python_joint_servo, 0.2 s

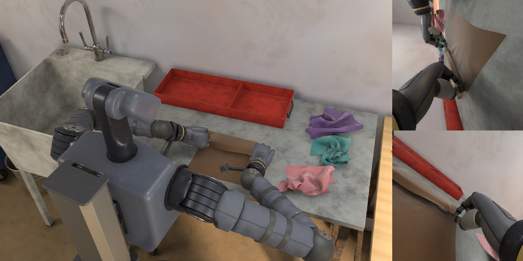R joints 27 62 -59 128 -18 -52 82, 518 -208 22, 56 8 -82, 81 11 57, 0, tips 13 43 122, 17 52 124, 7 45 63, -10 43 56, -22 42 51. L joints 55 38 -80 123 19 -55 -6, 499 17 22, 70 8 -71, -11 99 0, 0, tips 15 -41 123, 16 -54 124, 7 -45 63, -10 -43 56, -22 -42 51. Torso joints 609. Base. Camera -472 -558 1141, 62 39 -68, 48 -87 -6
right.servo_j([0.469, 1.081, -1.026, 2.234, -0.311, -0.910, 1.434])
right.gripper.move(0.000)
right.move_thumb(0.013, 0.043, 0.122)
right.move_index(0.017, 0.052, 0.124)
right.move_middle(0.007, 0.045, 0.063)
right.move_ring(-0.010, 0.043, 0.056)
right.move_little(-0.022, 0.042, 0.051)
left.servo_j([0.968, 0.657, -1.396, 2.139, 0.338, -0.953, -0.104])
left.gripper.move(0.000)
left.move_thumb(0.015, -0.041, 0.123)
left.move_index(0.016, -0.054, 0.124)
left.move_middle(0.007, -0.045, 0.063)
left.move_ring(-0.010, -0.043, 0.056)
left.move_little(-0.022, -0.042, 0.051)
torso.move(0.609)
base.move(0.000, 0.000, 0.000)

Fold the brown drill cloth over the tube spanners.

right.servo_j([0.490, 1.090, -1.051, 2.238, -0.314, -0.915, 1.449])
right.move_thumb(0.016, 0.041, 0.122)
right.move_index(0.017, 0.053, 0.123)
right.move_middle(0.007, 0.044, 0.070)
right.move_ring(-0.010, 0.041, 0.063)
right.move_little(-0.022, 0.041, 0.055)
left.servo_j([0.969, 0.663, -1.396, 2.140, 0.342, -0.948, -0.107])
left.move_thumb(0.016, -0.039, 0.123)
left.move_index(0.016, -0.055, 0.124)
left.move_middle(0.007, -0.042, 0.069)
left.move_ring(-0.010, -0.041, 0.063)
left.move_little(-0.021, -0.039, 0.056)
